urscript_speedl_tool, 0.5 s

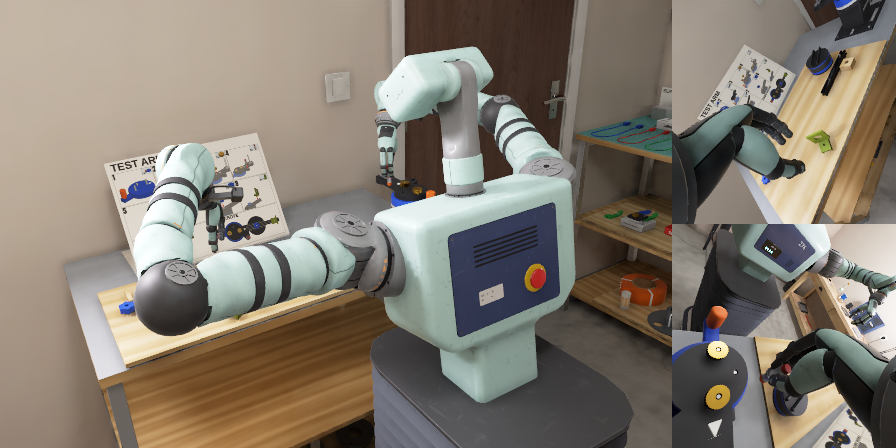R 109 490 1405, 0 100 -1, -29 -1 -96, 4, tips 13 30 104, 20 47 105, 6 46 105. L -249 462 984, 1 100 0, 8 0 -100, 32, tips 12 -17 105, 20 -62 106, 6 -62 105. Base. Camera 692, -2 41 91, 100 5 0

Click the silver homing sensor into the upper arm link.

speedl(in_tool([0.073, -0.182, -0.051, 0.01, 0.00, 0.45]), a=5) # right
rq_move(255) # right
set_thumb([0.000, 0.000, 0.000]) # right
set_index([0.000, 0.000, 0.000]) # right
set_middle([0.000, 0.000, 0.000]) # right
speedl(in_tool([0.001, 0.000, 0.000, 0.00, 0.00, 0.00]), a=5) # left
rq_move(151) # left
set_thumb([0.000, 0.000, 0.000]) # left
set_index([0.000, 0.000, 0.000]) # left
set_middle([0.000, 0.000, 0.000]) # left
set_base([0.000, 0.000, 0.000])
